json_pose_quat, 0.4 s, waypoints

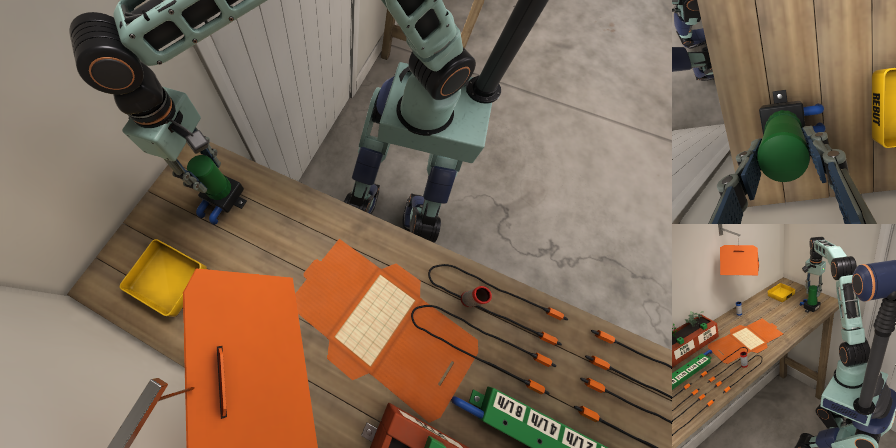R 410 -407 111, 0 0 -100, 100 -3 0, 51. Base. Camera 632 -39 668, -32 -13 -94, -30 95 -3
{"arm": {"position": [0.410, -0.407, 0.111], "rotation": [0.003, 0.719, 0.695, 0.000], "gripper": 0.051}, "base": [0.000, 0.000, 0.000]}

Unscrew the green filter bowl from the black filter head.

{"arm": {"position": [0.410, -0.406, 0.112], "rotation": [0.003, 0.331, 0.944, 0.001], "gripper": 0.042}}
